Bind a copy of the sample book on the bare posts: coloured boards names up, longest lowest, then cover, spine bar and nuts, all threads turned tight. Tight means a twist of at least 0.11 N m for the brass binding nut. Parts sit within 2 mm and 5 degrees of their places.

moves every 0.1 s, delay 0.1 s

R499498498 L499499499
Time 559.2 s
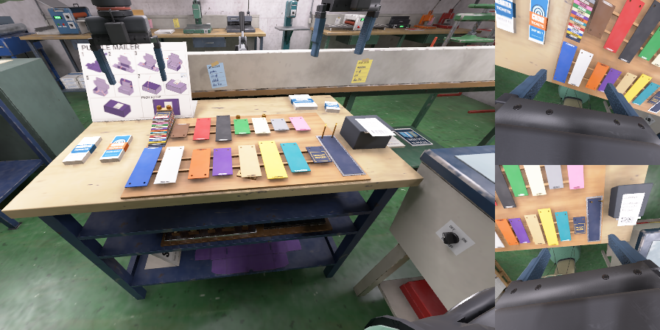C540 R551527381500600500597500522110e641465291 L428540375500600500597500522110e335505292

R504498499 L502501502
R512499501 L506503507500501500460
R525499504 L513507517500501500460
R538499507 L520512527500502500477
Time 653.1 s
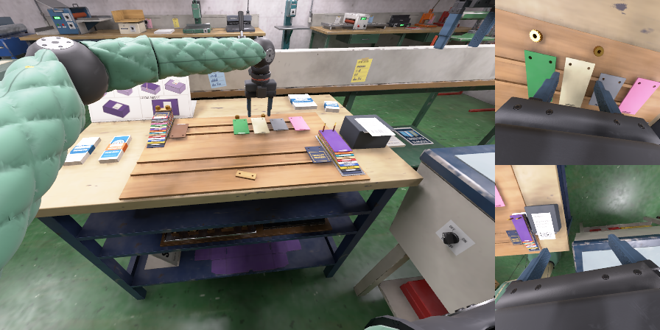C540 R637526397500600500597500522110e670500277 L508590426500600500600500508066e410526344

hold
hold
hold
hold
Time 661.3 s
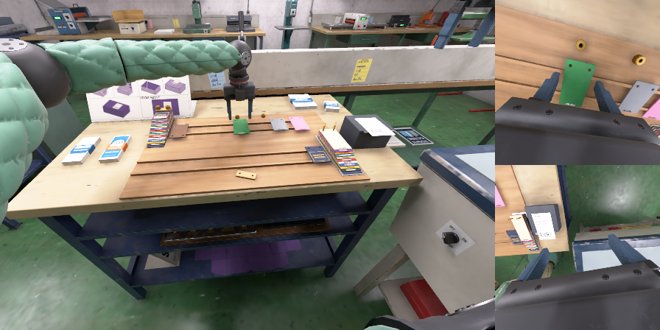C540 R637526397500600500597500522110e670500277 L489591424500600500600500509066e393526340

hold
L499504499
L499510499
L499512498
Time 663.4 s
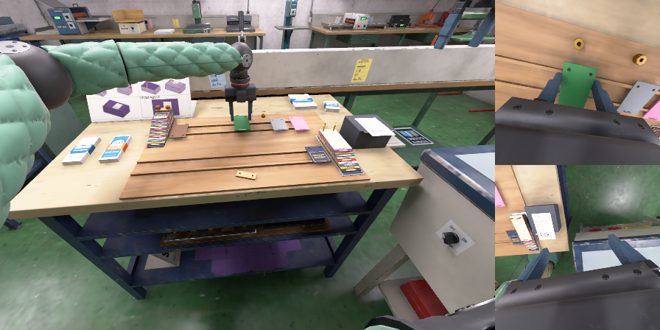C540 R637526397500600500597500522110e670500277 L491590422500600500600500509057e394526340

L541477483e532491506
L546484481e537495508
L547491481e537500508
L548494481e539501508
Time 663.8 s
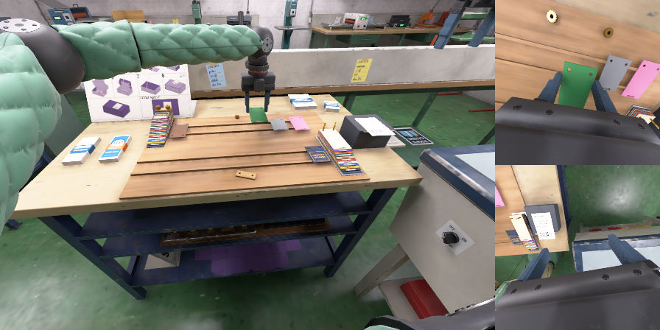C540 R637526397500600500597500522110e669500277 L507580416500600500600500509057e404519342

L547497481e539502507
L547498480e540503506
L549499480e543506506
L548499481e544506505
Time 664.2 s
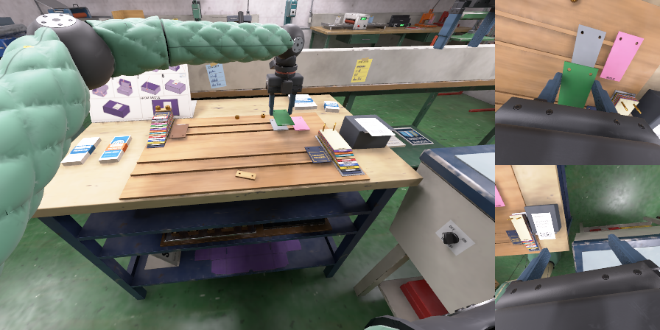C540 R637526397500600500597500522110e669500277 L528579408500600500600500509057e419518344

L548499481e544505503
L547498481e543505501
L546499480e545507501
L544499481e545508500
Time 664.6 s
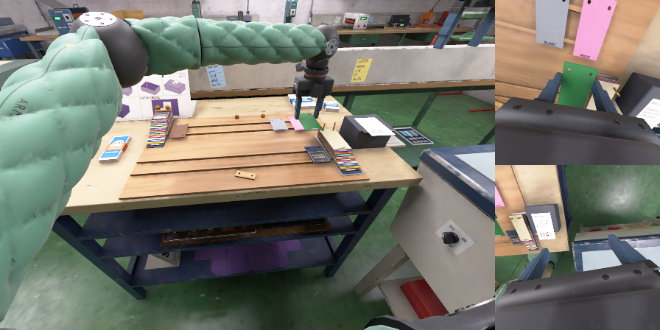C540 R637526397500600500597500522110e669500277 L549579400500600500600500509057e435518344

L539499484e540507498
L528501488501501499500
L516502492
L506502496
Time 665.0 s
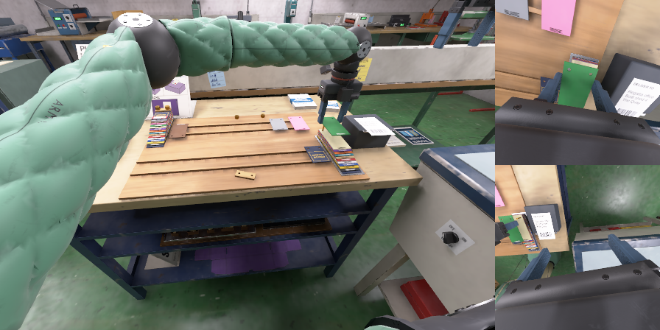C540 R637526397500600500597500522110e669500277 L565580394500600500600500509057e448518344

L502501497
L500500498
hold
hold
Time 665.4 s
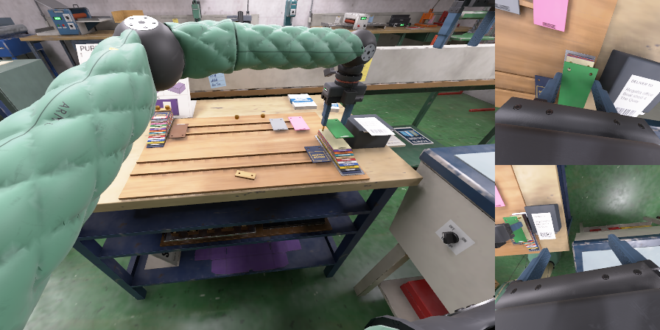C540 R636526397500600500597500522110e669499277 L568581392500600500600499508057e450519344

hold
L499500499
L499502499500499500500
L499504499
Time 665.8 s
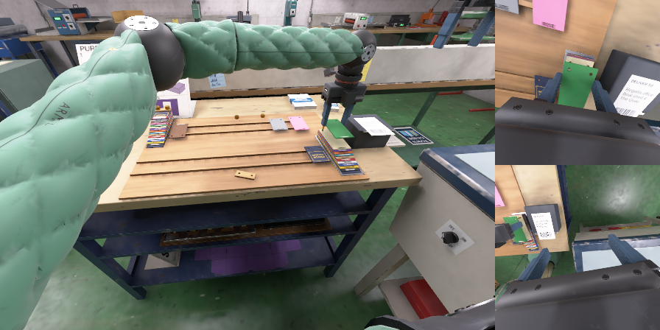C540 R637526397500600500597500522110e669500277 L568581392500600500600500508057e450519344

L499506499
L499510499
L499513499
L499512499
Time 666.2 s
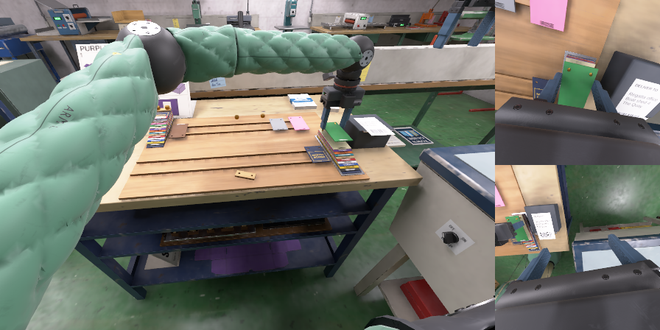C540 R637526397500600500597500522110e669500277 L568585393500600500600500509057e450521344

L499509499e509509501
L499504498
hold
hold
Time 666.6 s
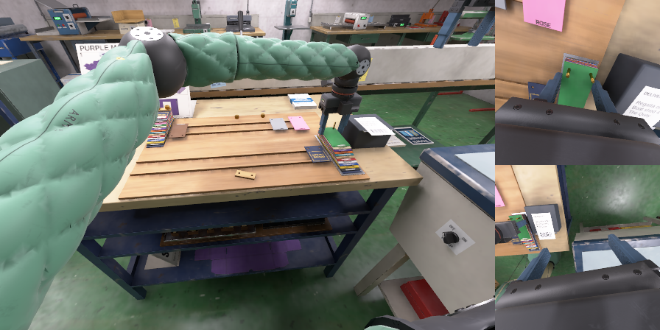C540 R637526397500600500597500522110e669499277 L568589392500600500600500509057e450523345

hold
L499498499500500500510
L500499499500500500509
hold
L499498499
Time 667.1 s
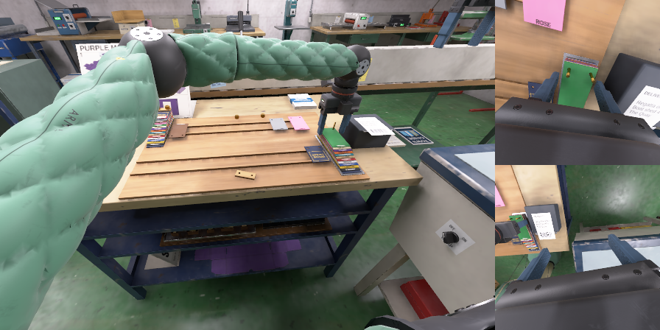C540 R637526397500600500597500522110e669499277 L568590393500600500600500509067e450523345

L499494499
L499488499
L497482502
L494476507
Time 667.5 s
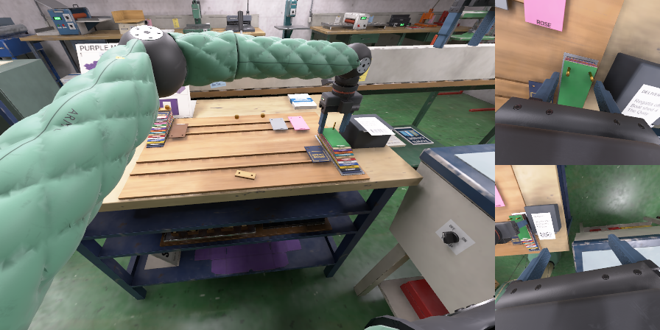C540 R637526397500600500597500522110e669499277 L568588393500600500600500509066e450522344

L488477517
L481487528e505502500
L476495536
L473497540
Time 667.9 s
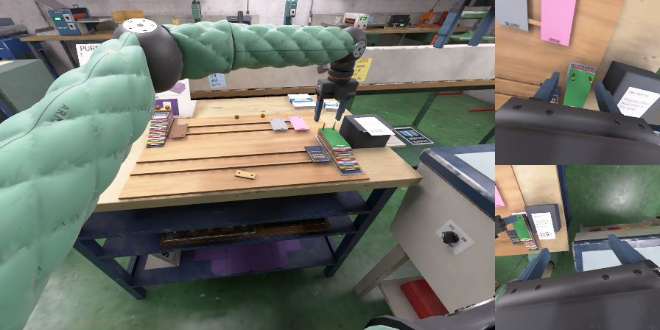C540 R636526397500600500597500522110e669499278 L563580400500600500600500509066e449520344

L473500540
L473503540e511516503
L476510535e514516503
L480517528
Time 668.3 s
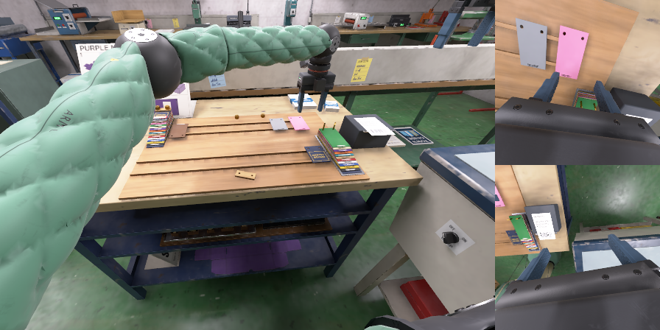C540 R637526397500600500597500522110e669500277 L553581418500600500600500509066e448524345

L487519517
L493516508
L498510502
L499505499
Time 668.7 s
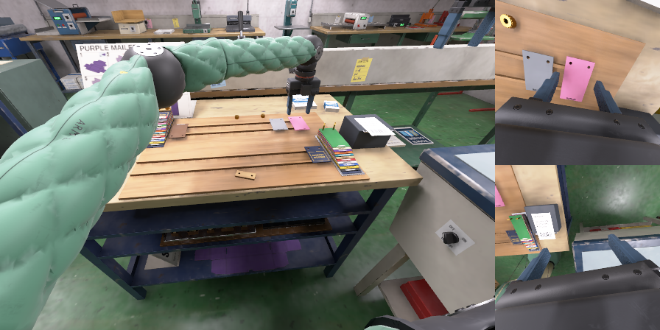C540 R637526397500600500597500522110e669500277 L547589427500600500600500509066e448529346

hold
hold
hold
L500505499
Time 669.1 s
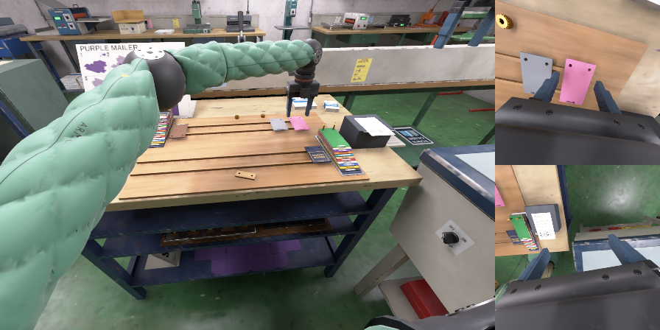C540 R637526397500600500597500522110e669500277 L547591427500600500600500509066e448530346

L500510498
L500511498
L499509498
L499505498
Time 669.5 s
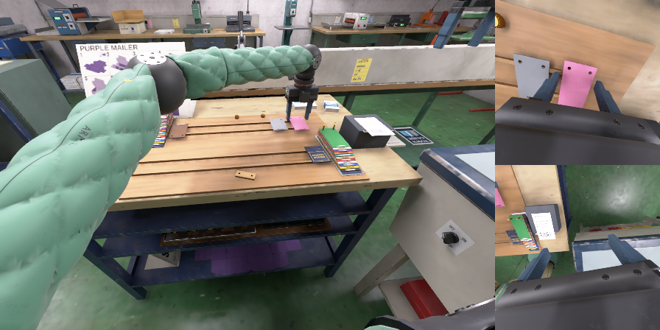C540 R637526397500600500597500522110e669500277 L547595427500600500600500509066e448532347

hold
L499499498500500500488
hold
hold
hold
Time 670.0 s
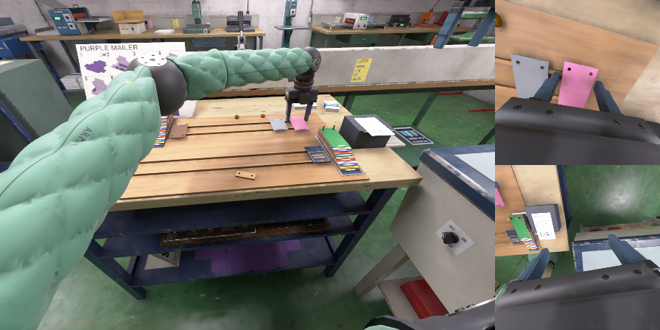C540 R637526397500600500597500522110e669500277 L547596427500600500600500509061e448533347

hold
hold
L500491498500500500496
L501483497e514497498
L504470491e512488496
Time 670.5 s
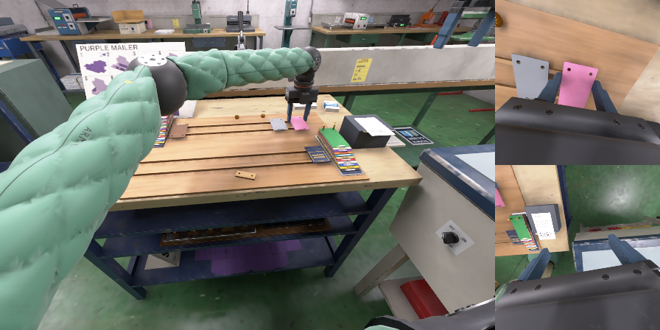C540 R637526397500600500597500522110e669500277 L547595427500600500600500509057e448533347

L509462482e511485496
L516466470e510486496
L523477461e511490496
L526488456e512494497
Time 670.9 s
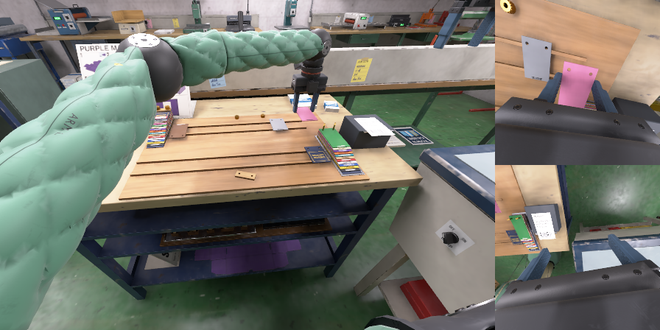C540 R637526397500600500597500522110e669500277 L551582420500600500600500509057e447524345

L527495455e513498498
L526498456e514499498
L522499461e515502499
L516501471e513504499
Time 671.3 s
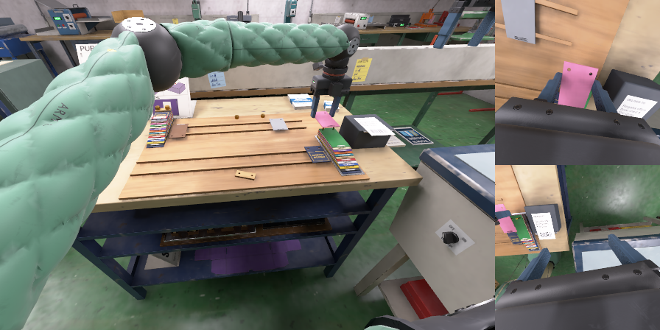C540 R637526397500600500597500522110e669500277 L561579403500600501600500509057e449519344

L511502481
L505502491
L501502496
hold
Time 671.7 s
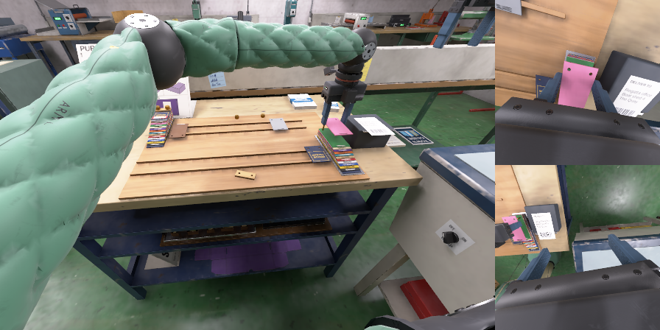C540 R636526397500600500597500522110e669499277 L568580393500600500600500509057e451518343

L499499498
hold
hold
L499500499500501500500
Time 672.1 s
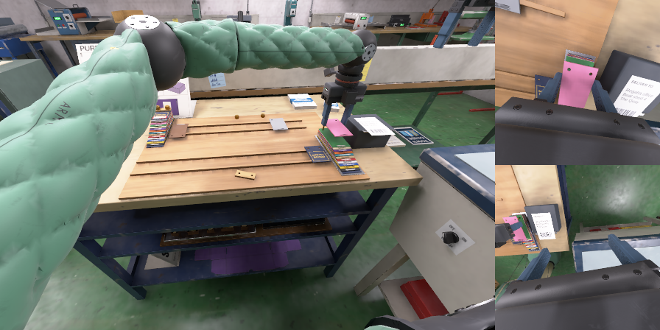C540 R637526397500600500597500522110e669499277 L568581392500600500600500509057e450519343

L499502499
L499504499
L499505499
L499508499
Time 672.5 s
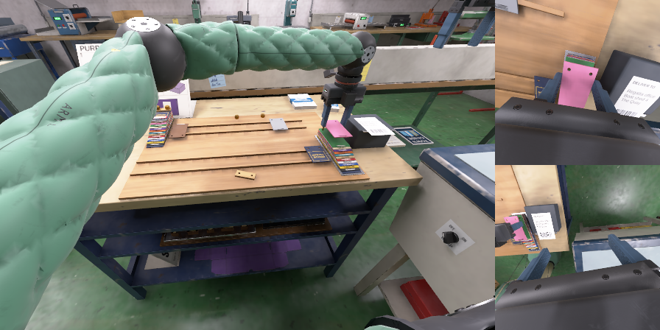C540 R637526397500600500597500522110e669499277 L568582393500600500600500508057e450520344

L499512498
L499511498
L499508499
L499504499
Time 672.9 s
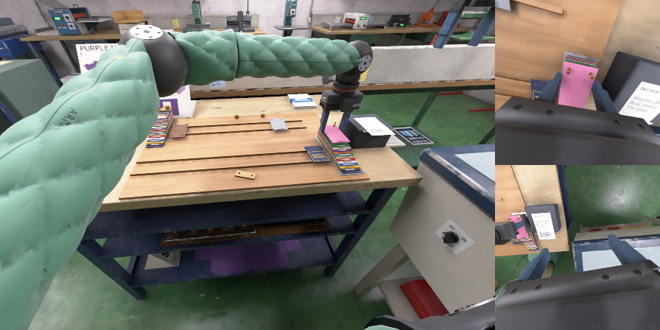C540 R637526397500600500597500522110e669499277 L568587392500600500600500508057e450522344

hold
hold
hold
L500498499500500500510
L500498499500500500509
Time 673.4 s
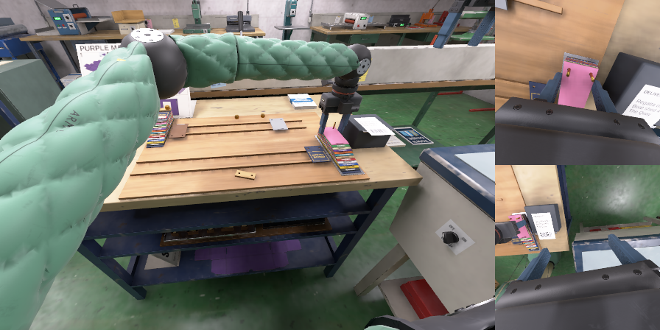C540 R637526397500600500597500522110e669499277 L568589392500600500600500508057e450523345

hold
hold
L499494499
L499487499e507498498
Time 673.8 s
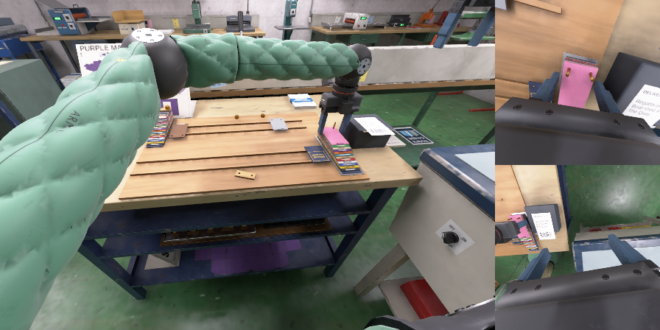C540 R637526397500600500597500522110e669499277 L568589393500600500600500508066e450523345

L493480499500504500500e502494498
L484476500500510500500e493495499
L472480502500518500500e481499501
L458489504500526500500e469506504
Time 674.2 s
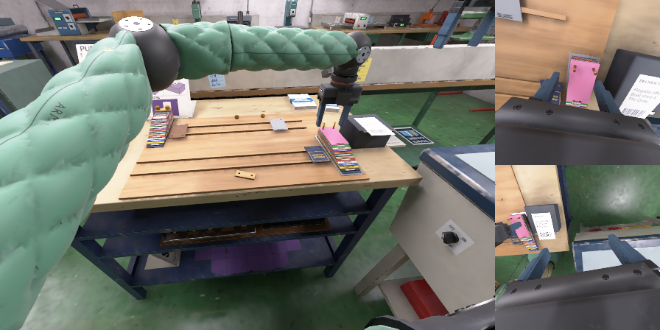C540 R636526397500600500597500522110e668500277 L565582393500600500600500501066e447519344

L449496505500532500460e460510504
L445498505500535500460e457511503
L445498505500535500460e457511501
L447498504500534500466e460512500
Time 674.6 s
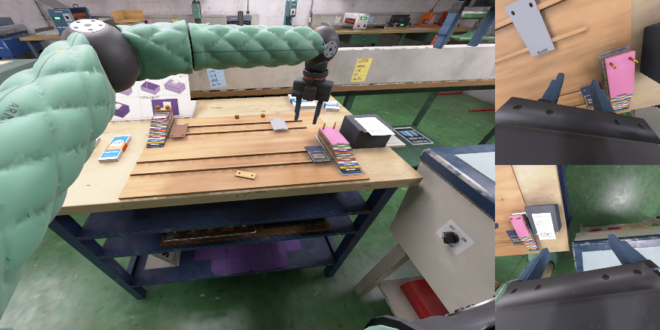C540 R637526397500600500597500522110e669500277 L542580396500600500587500451039e428520345

L446499504499535500500e460512498
L445498505499535500500
L445498505500535500500
L445498505500536501500
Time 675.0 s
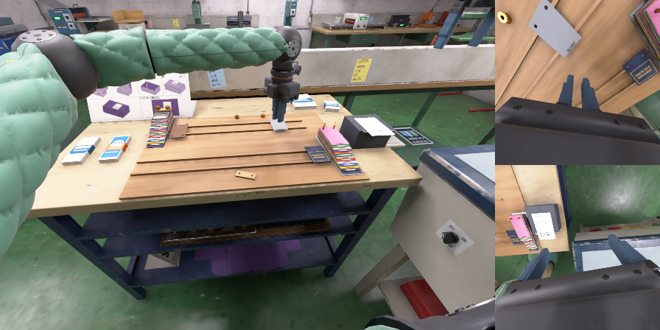C540 R637526397500600500597500522110e669500277 L519579399501600500552499414016e407524344

L445498505500536501500e464511492
L447498505500535500500e465508490
L445498505500535500500
L446498504500535500500
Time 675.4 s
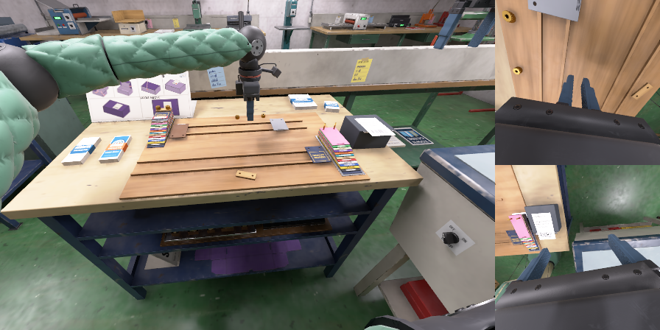C540 R637526397500600500597500522110e670500277 L498580401500600500507500400016e387527339

L444498505500536500500e466512487
L446499505500535501500e469509486
L446497505500535501500e471510486
L445498505500535500500e471511485
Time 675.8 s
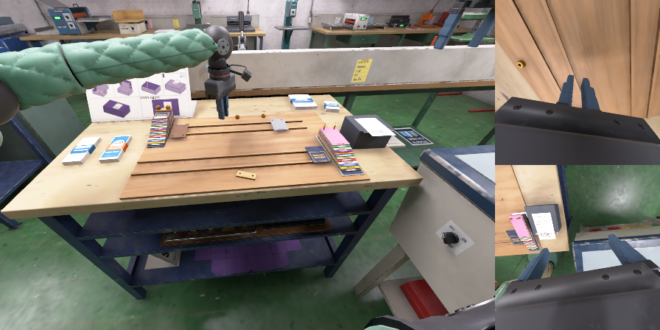C540 R637526397500600500597500522110e670500277 L472579405500600500449500414016e371531332

L447498505500534500500e473511485
L446498505500535500500e475510485
L446499505500536500500e476508484
L446501504500535500500
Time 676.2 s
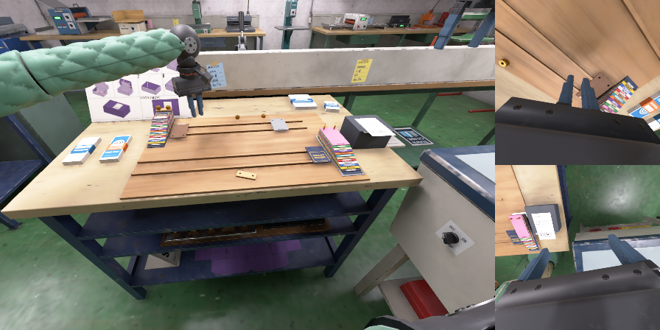C540 R638526397500600500597500522110e670500277 L449579408500600500413500451016e356535324

L453508504500530501500
L465520503500522500500
L480525501500514500500
L491522500
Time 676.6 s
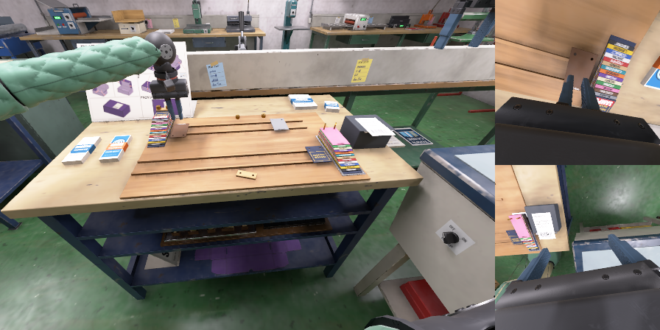C540 R638526397500600500597500522110e670500278 L433583410500600499401500486016e347540317

L498513499e502505502
L499507498501500500500e503502503
L499501499e504503504
L499500499
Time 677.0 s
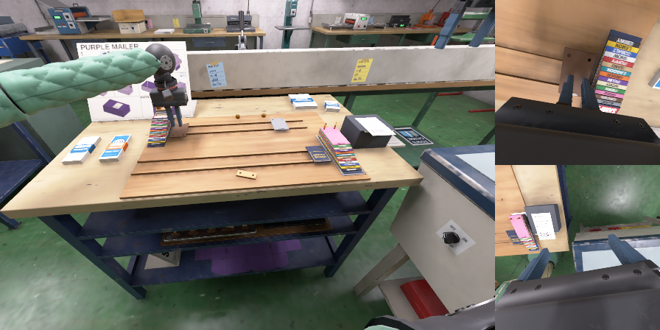C540 R638526397500600500597500522110e670500277 L431591410500600500400500491016e345542316

L500500499500500500500
hold
hold
hold
hold
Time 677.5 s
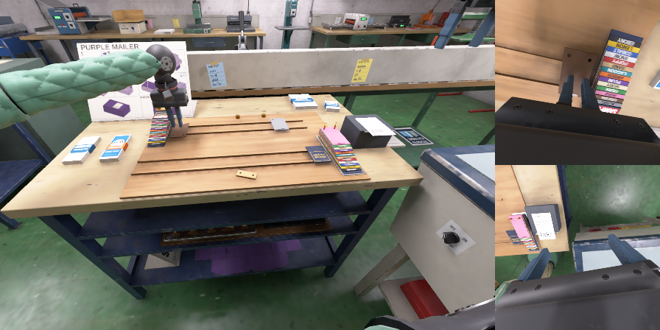C540 R638526397500600500597500522110e670500277 L431591410500600500400500491016e345542316

hold
L499498499
hold
L499500499
L499505499
L499508499
L499507499
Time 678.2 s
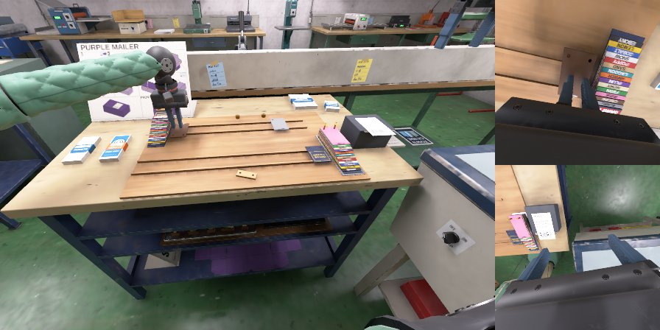C540 R638526397500600500597500522110e670500277 L430593410500600500400500491016e345543316

L500504499
L500503498
L500502498
L501501499
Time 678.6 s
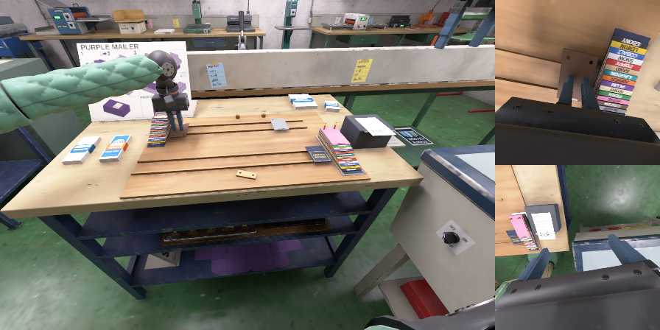C540 R638526397500600500597500522110e670500277 L431595410500600500400500491016e345545316

L503501499
L503501499
L503501499
L504501499
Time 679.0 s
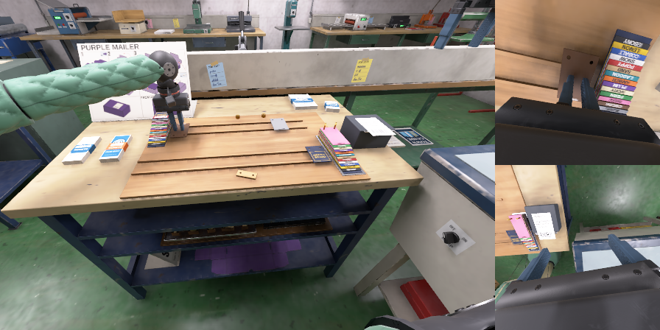C540 R638526397500600500597500522110e670500278 L431595410500600500400500491015e345545317

L504501499
L503501500
L503501499
L503501499
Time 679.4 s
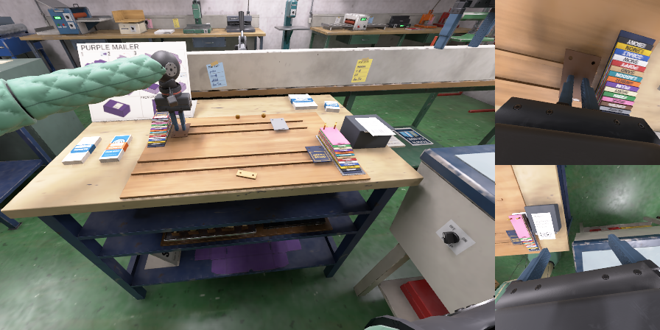C540 R638526397500600500597500522110e670500278 L433595411500600500400500491015e346545318

L504501499
L504501499
L503501499
hold
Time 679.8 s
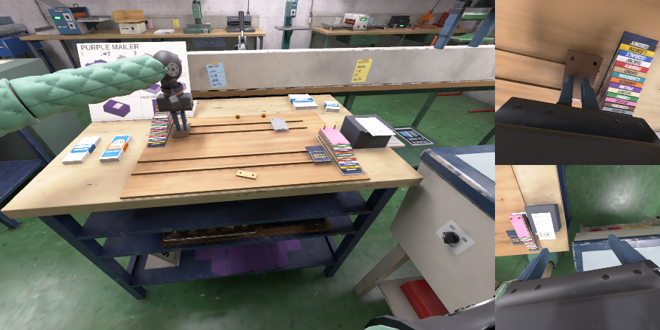C540 R638526397500600500597500522110e670500278 L434595410500600500400500491015e347545318

hold
hold
L500494498
L500488496500500500540
L499486491500500500540
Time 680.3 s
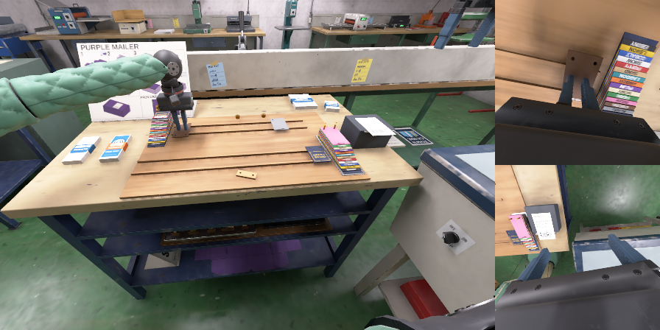C540 R638526397500600500597500522110e670500278 L435594410500600500400500491016e347545318

L499489487500500500540
L499493489500500500534e499498499
L499496494e501499501
L499498497e503501503
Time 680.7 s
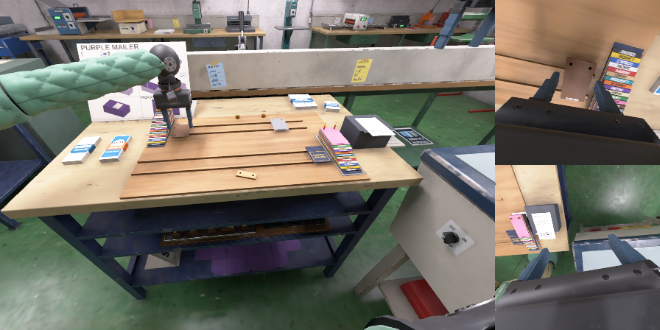C540 R638526397500600500597500522110e670501278 L435591406500600500400500491066e345543317

Le504503504
hold
hold
L500504498
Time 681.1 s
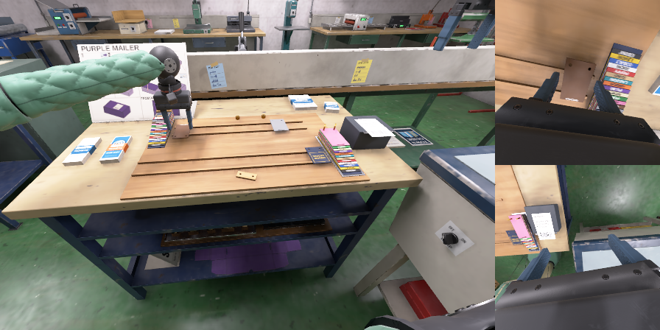C540 R638527397500600500597500522110e670501277 L434591406500600500400500491066e345543316

L500510498
L499512499
L499510499
L499505499500499500500
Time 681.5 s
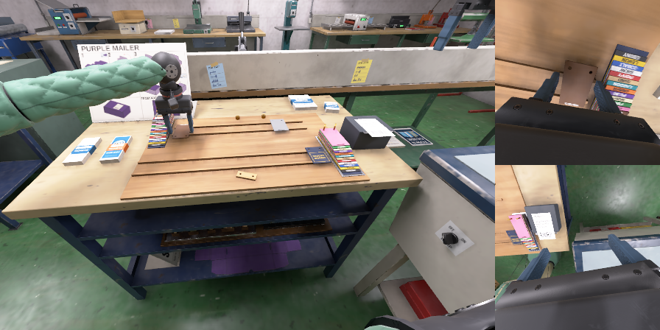C540 R638527397500600500597500522110e670501277 L435596406500600500400500491066e345546317

hold
hold
L500499499501500500488
hold
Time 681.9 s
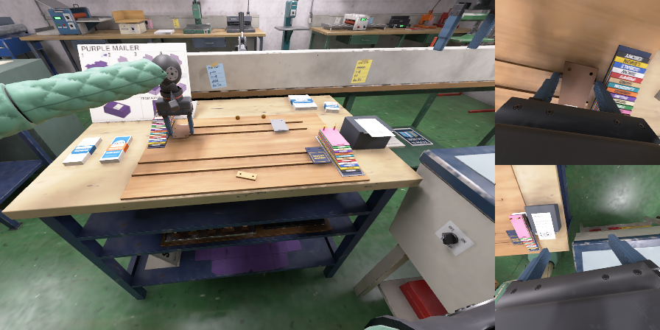C540 R638527397500600500597500522110e670501277 L435597406500600500400500491066e345546317

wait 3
L499499499500500500496
hold
hold
L499492499
L500483499e506491504
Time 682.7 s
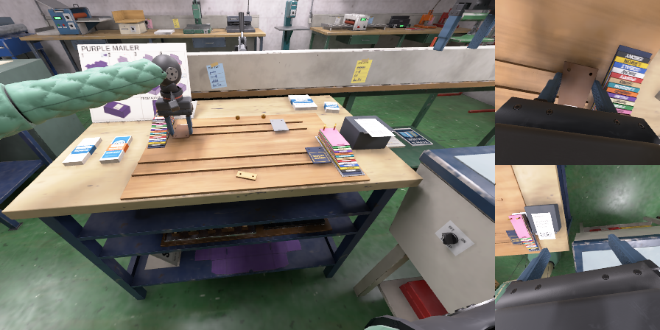C540 R638527397500600500597500522110e670501278 L435597406500600500400500491057e345547317

L502470498500499500500
L506461498500496500500
L517465497500488499500
L529477496500480500500
